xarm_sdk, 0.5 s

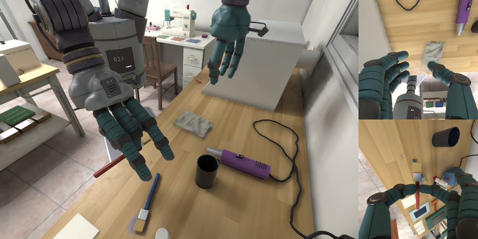R 871 -142 1006, 42 13 -90, 83 36 44, 5, tips 0 -19 208, 37 125 232, 0 13 211, -37 125 232. L 713 283 1087, -4 -2 -100, 50 -86 -1, 60, tips 0 45 232, 37 -43 235, 0 -43 235, -37 -43 234. Camera 1205 -161 1384, -67 36 -65, 47 88 1
right.set_servo_cartesian([871.4, -142.1, 1006.3, 154.0, 2.7, 112.1])
right.set_gripper_position(19)
right.move_thumb(0.0, -19.5, 208.3)
right.move_index(36.8, 124.7, 232.0)
right.move_middle(0.0, 13.4, 210.5)
right.move_ring(-36.8, 125.1, 232.3)
left.set_servo_cartesian([712.6, 283.3, 1086.6, -179.7, 2.8, 30.3])
left.set_gripper_position(252)
left.move_thumb(0.0, 45.4, 231.6)
left.move_index(36.8, -42.7, 234.6)
left.move_middle(0.0, -42.7, 234.6)
left.move_ring(-36.8, -43.0, 234.3)

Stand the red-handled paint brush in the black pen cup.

right.set_servo_cartesian([897.0, -88.7, 1052.0, 140.2, -15.2, 87.1])
right.set_gripper_position(0)
right.move_thumb(0.0, -15.5, 206.2)
right.move_index(36.9, 124.4, 232.1)
right.move_middle(0.0, 7.7, 207.5)
right.move_ring(-36.9, 124.5, 232.6)
left.set_servo_cartesian([712.3, 283.5, 1086.8, -179.8, 2.7, 30.3])
left.set_gripper_position(251)
left.move_thumb(0.0, 45.6, 231.5)
left.move_index(36.9, -42.8, 234.5)
left.move_middle(0.0, -42.4, 234.5)
left.move_ring(-36.9, -43.1, 234.2)
